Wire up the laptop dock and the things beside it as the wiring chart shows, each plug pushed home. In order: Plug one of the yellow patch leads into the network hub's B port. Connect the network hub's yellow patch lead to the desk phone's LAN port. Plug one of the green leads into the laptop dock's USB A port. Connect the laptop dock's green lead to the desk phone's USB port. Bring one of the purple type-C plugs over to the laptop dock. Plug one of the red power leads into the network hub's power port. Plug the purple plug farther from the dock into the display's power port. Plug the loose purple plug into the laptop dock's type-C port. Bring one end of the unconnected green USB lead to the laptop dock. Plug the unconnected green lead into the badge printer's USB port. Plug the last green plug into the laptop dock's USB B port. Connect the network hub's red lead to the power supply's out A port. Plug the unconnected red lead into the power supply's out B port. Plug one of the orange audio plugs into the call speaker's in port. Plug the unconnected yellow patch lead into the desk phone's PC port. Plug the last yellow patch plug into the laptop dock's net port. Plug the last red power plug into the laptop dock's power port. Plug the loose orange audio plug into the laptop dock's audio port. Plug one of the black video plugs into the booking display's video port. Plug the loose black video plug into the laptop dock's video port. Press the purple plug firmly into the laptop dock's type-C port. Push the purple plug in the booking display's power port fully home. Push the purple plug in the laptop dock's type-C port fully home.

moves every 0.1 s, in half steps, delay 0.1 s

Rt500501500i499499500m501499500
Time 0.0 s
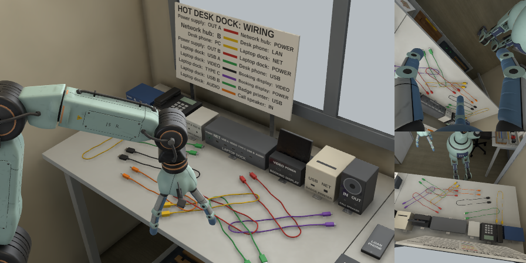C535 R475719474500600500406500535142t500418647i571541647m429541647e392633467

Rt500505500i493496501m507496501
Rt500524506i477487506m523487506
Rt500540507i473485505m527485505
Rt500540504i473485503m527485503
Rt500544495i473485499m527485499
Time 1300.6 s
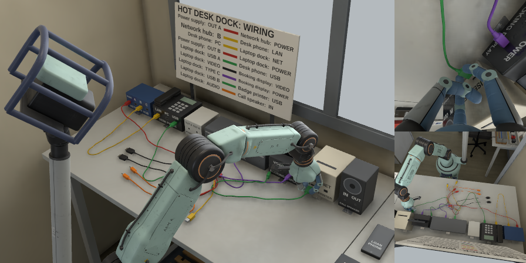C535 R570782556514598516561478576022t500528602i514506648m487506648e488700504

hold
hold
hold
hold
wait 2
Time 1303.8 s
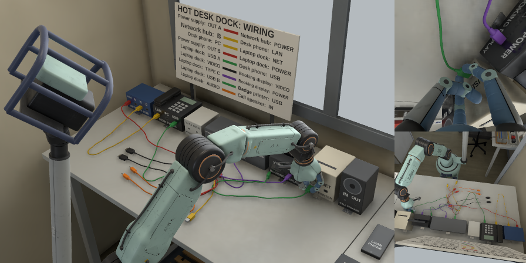C535 R571781558516597517563477574022t500529602i514505648m487505647e488701504

R501498502500502500500
R504498500500494500500
R506500499502490499500
R506500499502488499500
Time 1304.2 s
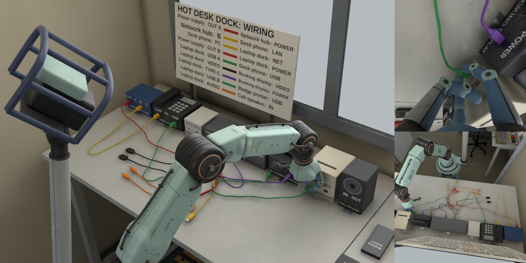C535 R571781558516597517563476574022t500528602i514504647m487505647e488700504

R506500499501488497500
R506500499501490497500
R503498501502498499500
R500498504502506499500
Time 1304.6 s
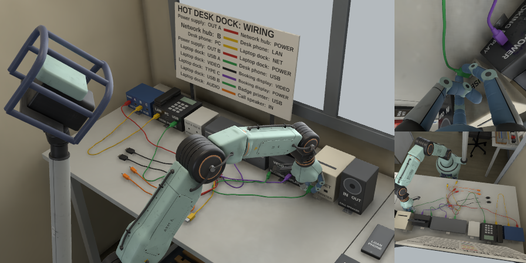C535 R572781557516597519557475578022t500529602i514504647m487505647e489701504

R497500506500510500500
R497500506500512500500
R499500505502512499500
R499498505502510499500
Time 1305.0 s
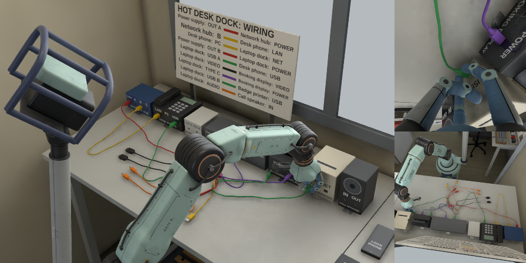C535 R571781558517597518563475573022t500528602i514504647m487504647e488700504

R502498503500502500500
R504500500500494500500
R506500499500490500500
R504500500500490500500
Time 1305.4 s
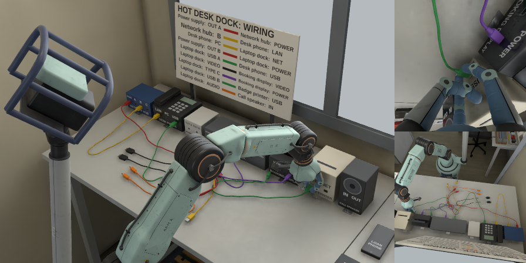C535 R571781558517597519563475573022t500529602i514504647m487504647e488700504

hold
R501500502501500497500
hold
R501498502500502500500
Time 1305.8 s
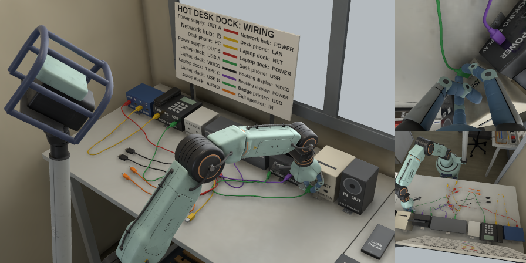C535 R571781558517597519561475575022t500529602i514504647m487504647e488700504

hold
hold
R503500501502496499500
R504500500502492499500
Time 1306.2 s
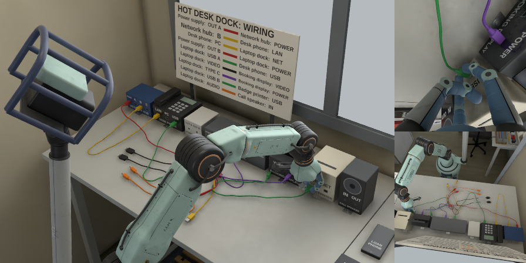C535 R571781558517597519561475575022t500529602i514504647m487504647e488700504

R506500499499490498500
R505500501499492498500
R504498502502500499500
R500498504502508499500
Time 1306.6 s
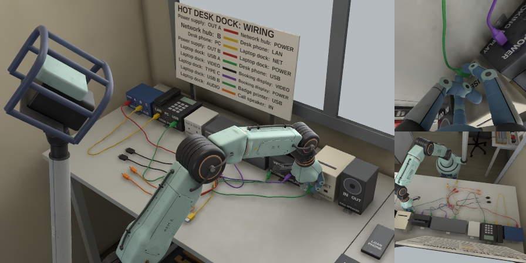C535 R572781558516597520557475578022t500529602i514504647m487504647e489700504

R499500505502510499500
R500500507502512499500
R500500507502512499500
R500500507502510499500
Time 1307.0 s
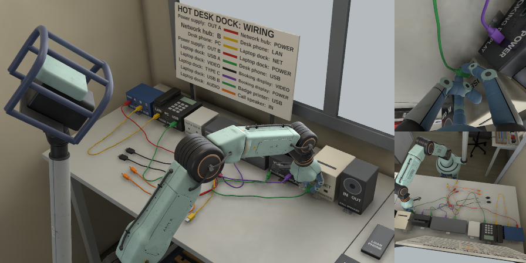C535 R571781558518596519563474573021t500528602i514503647m487504647e488700504

R502500503501502497500
R505500501499494498500
R507500500500488500500
R507500500502488499500
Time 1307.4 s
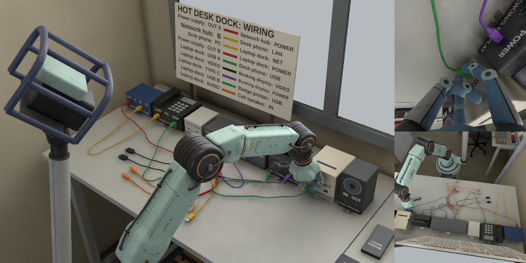C535 R571781558518596519563474573021t500529602i514503647m487503647e487700504

R507500500502488499500
R507500500502490499500
R504502502502498499500
R501500506502506499500
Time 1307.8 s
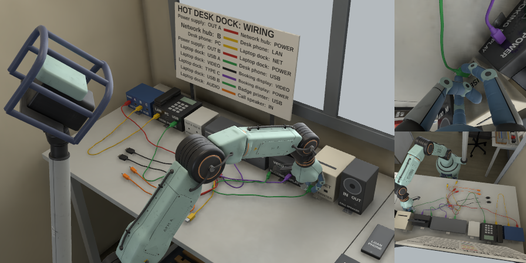C535 R572781558517596521557473577021t500528602i514502647m487504647e488700503

R500500507502510499500
R500500507499512498500
R498500508499512498500
R500500507502510499500
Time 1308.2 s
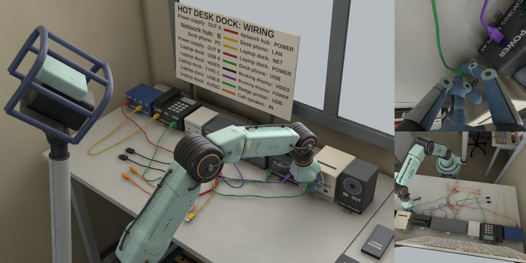C535 R572781559519596520563473573021t500529602i514502647m487503647e488700503

R502502503502502499500
R505502501500492500500
R507500500500490500500
R507500500500490500500
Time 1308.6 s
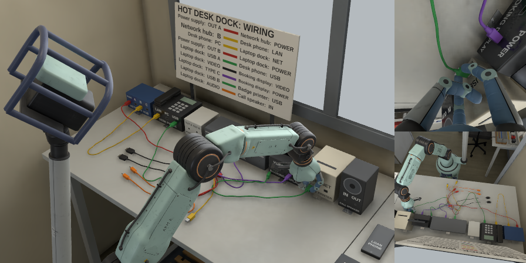C535 R572781559519596520562473573021t500529602i514502647m487503647e487699504

R504500502500496500500
hold
R502500503502502499500
hold
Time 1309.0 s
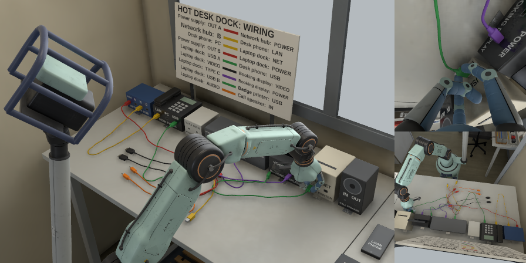C535 R572781558518596521561473575021t500529602i514502647m487503647e488700503

hold
R504502502499496498500
R505502501499492498500
R505500501502490499500
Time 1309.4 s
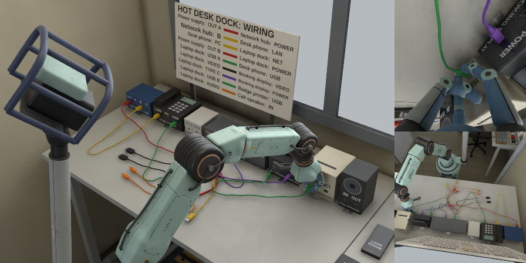C535 R572781558518596521559473576021t500529602i514502647m487503647e488700503

R505500501502492499500
R504500502502500499500
R500500504502508499500
R500500507502512499500
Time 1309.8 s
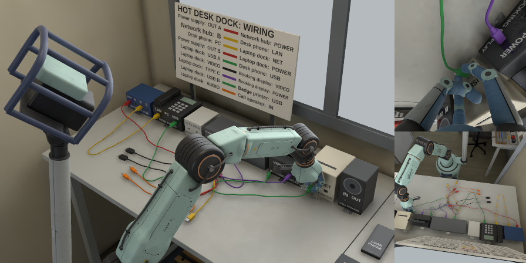C535 R572781558518596522558472577021t500528602i514502647m487503647e488700503

R500500507502512499500
R500500507501512497500
R500500507501510497500
R502500503502502499500
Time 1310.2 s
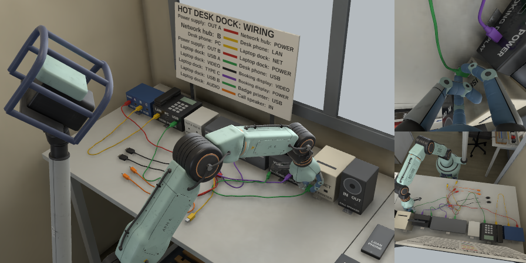C535 R572781559520596521564471571021t500529602i514502647m487503647e487699503

R505502501500494500500
R507502500500488500500
R507500500502488499500
R507500500502488499500
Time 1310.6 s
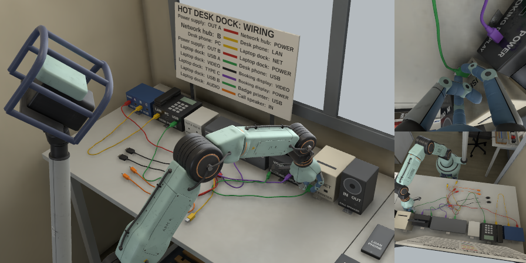C535 R572781559519596522560471574021t500529602i514502647m487503647e487699503

R507502500501488497500
R505502504501498497500
R501500506502508499500
R500500507502512499500
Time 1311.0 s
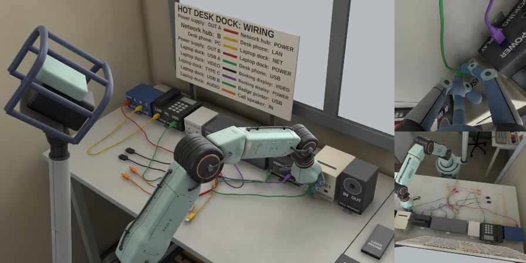C535 R572781558519595523557470576021t500529602i514502647m487503647e488699503

R500500507500512500500
R500500507500512500500
R500502507502510499500
R502502503502502499500
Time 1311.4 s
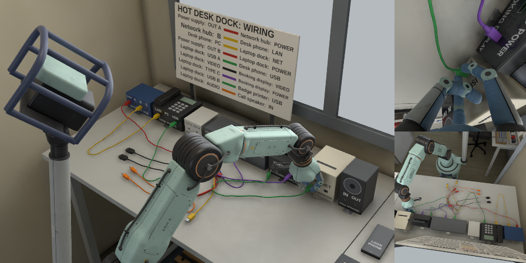C535 R572781559521595522564470571021t500529602i514502647m487502646e487699503

R505500501500492500500
R507500500500488500500
R507500500499490498500
hold
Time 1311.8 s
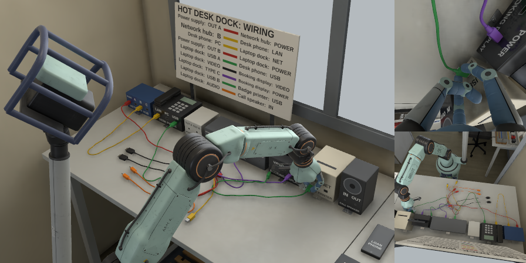C535 R572781559520595523561470574021t500528602i514502647m487503646e487699503

R502500503502500499500
R502500503502502499500
hold
hold
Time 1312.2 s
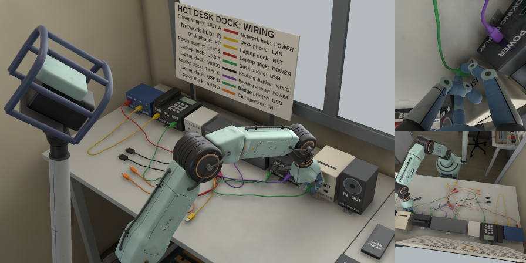C535 R572781559520595523560470574021t500529602i514502647m487503647e487699503

R501500502
R497500499
R496500498
R499498498500500500500
R499498498
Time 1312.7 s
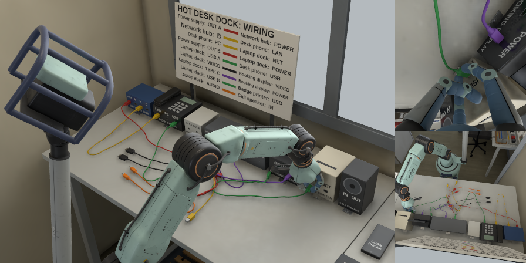C535 R572781558520595523560470574022t500529602i514504647m487504647e486698503

hold
R500500500
hold
Ri506504500m494503500
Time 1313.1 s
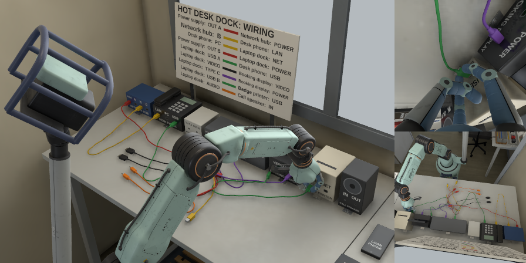C535 R571781558520595523560470574022t500529602i514504647m487505647e486698502

Ri510506500m490506500
Ri512507499m488507499
Ri509505500m493504500
Ri499501500m501501500
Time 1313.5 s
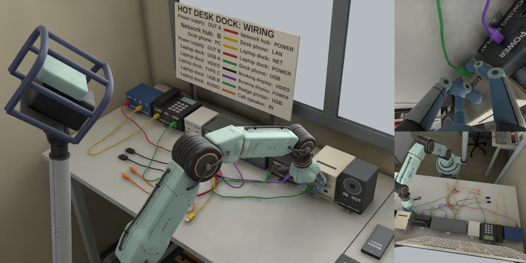C535 R572781558520595523560470574036t500529602i524510647m478510647e486698502

Ri495499500m504499500
Ri494499500m505499500
Ri496500500
hold
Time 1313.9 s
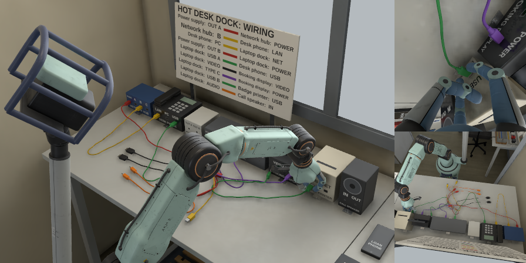C535 R571781558520595523560470574032t500529602i520510647m481510647e486698502

hold
R492502493499502503500i499500500
R484504488
R481504488498502504500
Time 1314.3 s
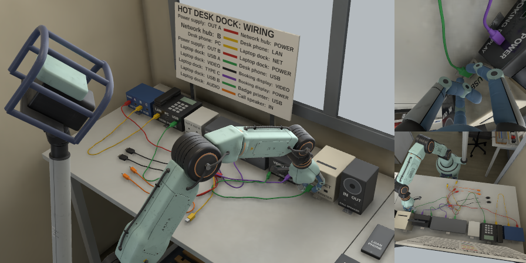C535 R570781557519596522561471573031t500528602i519511647m482510647e486698502

R485504490498504504500
hold
hold
R500500500
hold
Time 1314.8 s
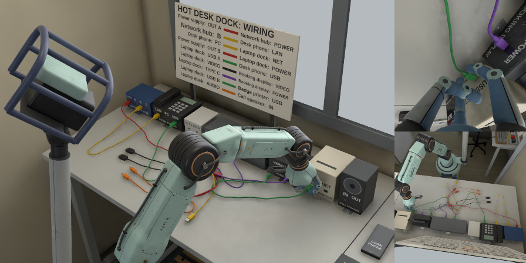C535 R568782556518596521563472573031t500529602i518511647m482510647e484696501

Ri492495500m508496500
Ri490494500m509495500
hold
hold
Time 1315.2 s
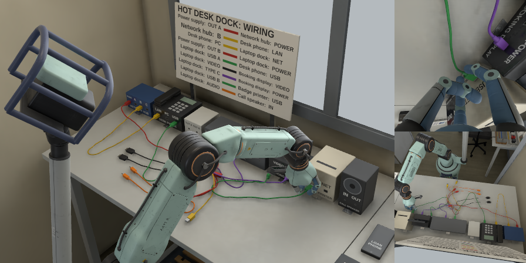C535 R568782556518596521563472573023t500529602i513507647m487507647e484696501

hold
hold
Rm501500500
hold
